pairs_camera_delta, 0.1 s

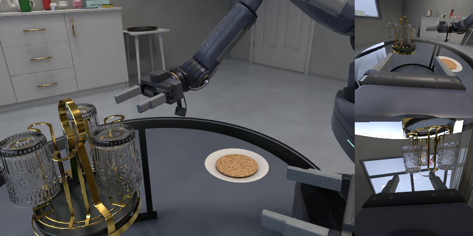R -109 -37 655, -72 40 -57, 69 26 -68, 82. L 150 107 388, -82 -12 56, 56 -32 76, 110. Camera 387, -4 -92 -39

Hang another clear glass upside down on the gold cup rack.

R: position x=+24 y=-22 z=+9 rotation rx=+5.2 ry=+1.6 rz=-5.7 grip=+28 | L: position x=+0 y=+0 z=+0 rotation rx=-0.1 ry=+0.0 rz=+0.0
